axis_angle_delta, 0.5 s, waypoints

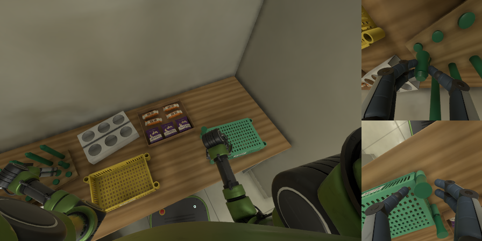R 352 -238 114, 2 7 -100, 12 99 7, 52, tips 0 -35 145, 12 34 146, -12 34 146. L 388 613 128, 27 -20 -94, 20 97 -15, 18, tips 0 20 145, 12 -16 146, -12 -16 147. Base. Camera 99 -8 973, 50 -7 -86, -14 -99 0

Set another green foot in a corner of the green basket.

right position: 3.0 4.6 5.3; rotation: 0.97 -0.05 0.24 20.1; thumb: 0.0 0.0 0.0; index: 0.0 0.1 0.0; middle: 0.0 0.0 0.0
left position: 1.5 -15.7 1.8; rotation: -0.89 0.33 0.32 24.4; gripper: 0.3; thumb: 0.0 -2.2 -0.9; index: 0.0 1.7 -0.7; middle: 0.0 2.0 -0.9
base: 0.0 0.0 0.0
